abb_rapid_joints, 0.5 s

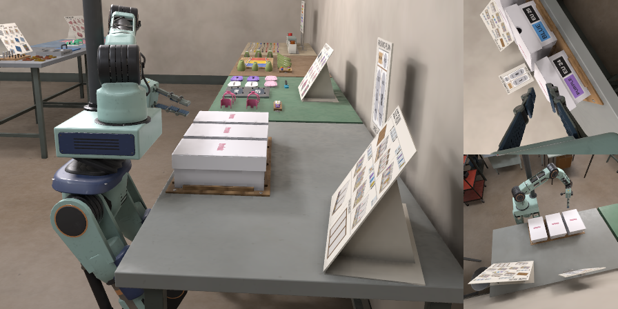R joints -103 69 8 70 -60 104 70, 104 501 133, 93 -27 -26, -19 26 -95, 30. Torso joints 376. Base. Camera 443 -1363 524, -8 95 -29, 100 9 0
MoveAbsJ [-103.0,69.1,8.5,69.7,-60.4,103.6,69.9], vmax, fine, tool0;
g_MoveTo 29.8;
Set_torso [376.4];
Set_base [0.0,0.0,0.0];

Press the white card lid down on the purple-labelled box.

MoveAbsJ [-90.9,58.4,9.3,63.9,-39.9,99.7,82.7], vmax, fine, tool0;
